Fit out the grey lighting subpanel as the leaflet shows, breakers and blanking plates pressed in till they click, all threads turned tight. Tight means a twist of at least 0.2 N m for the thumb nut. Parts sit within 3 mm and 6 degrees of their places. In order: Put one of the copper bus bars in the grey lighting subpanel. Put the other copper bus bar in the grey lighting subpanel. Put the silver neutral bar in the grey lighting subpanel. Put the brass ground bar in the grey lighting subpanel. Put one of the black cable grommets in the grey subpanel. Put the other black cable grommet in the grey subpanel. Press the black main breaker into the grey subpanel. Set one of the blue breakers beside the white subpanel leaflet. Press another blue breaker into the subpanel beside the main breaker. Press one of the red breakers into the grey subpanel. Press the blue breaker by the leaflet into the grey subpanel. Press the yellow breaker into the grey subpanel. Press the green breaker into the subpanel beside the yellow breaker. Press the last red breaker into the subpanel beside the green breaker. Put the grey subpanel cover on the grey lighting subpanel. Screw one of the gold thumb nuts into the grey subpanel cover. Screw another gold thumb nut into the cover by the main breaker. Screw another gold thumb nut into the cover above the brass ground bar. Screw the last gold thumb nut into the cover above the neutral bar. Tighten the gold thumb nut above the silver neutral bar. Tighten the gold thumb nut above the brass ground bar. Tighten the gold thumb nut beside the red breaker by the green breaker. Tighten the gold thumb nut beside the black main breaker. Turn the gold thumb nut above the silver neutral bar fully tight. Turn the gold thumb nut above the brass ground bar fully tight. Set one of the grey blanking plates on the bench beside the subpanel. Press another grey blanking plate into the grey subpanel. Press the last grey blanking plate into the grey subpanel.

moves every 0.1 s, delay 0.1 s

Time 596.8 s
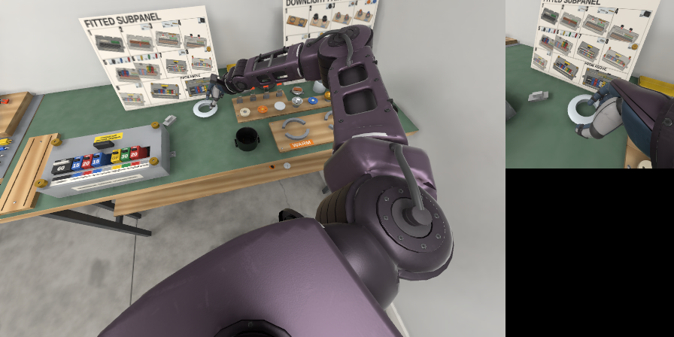C562 R457609379446582480466500594026t513513604i513565605m505536562r492533555l482533550e542546334

B503474539
B504465552
R501501501 B505459562
B506455570
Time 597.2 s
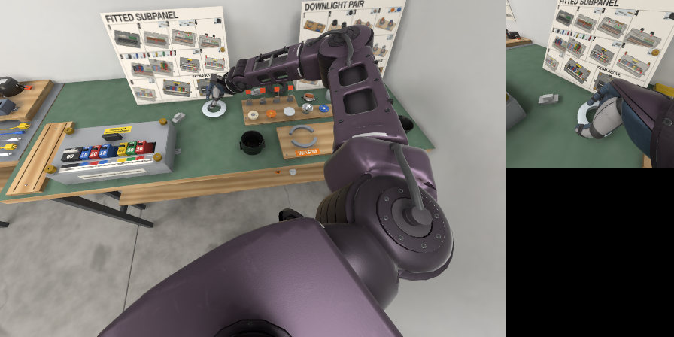C562 R457609379446582480466500594026t513513604i513565605m505536562r492533555l482533550e541546334

B507452575
B507452576
B506454572
B505458564
